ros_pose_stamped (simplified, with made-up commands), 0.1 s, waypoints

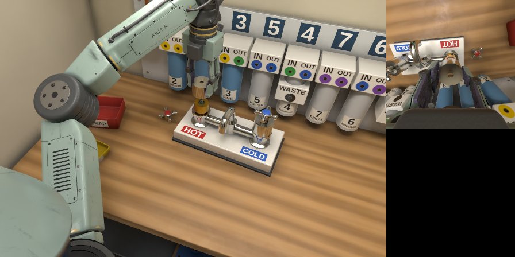R 775 1 182, 0 0 -100, 19 98 0, 49. Camera 154 -194 689, 65 23 -72, 34 -94 1
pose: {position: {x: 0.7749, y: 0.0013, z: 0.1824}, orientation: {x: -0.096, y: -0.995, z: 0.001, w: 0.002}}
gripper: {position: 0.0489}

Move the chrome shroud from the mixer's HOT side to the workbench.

pose: {position: {x: 0.7445, y: 0.0008, z: 0.1954}, orientation: {x: -0.088, y: -0.996, z: -0.001, w: 0.001}}
gripper: {position: 0.0399}
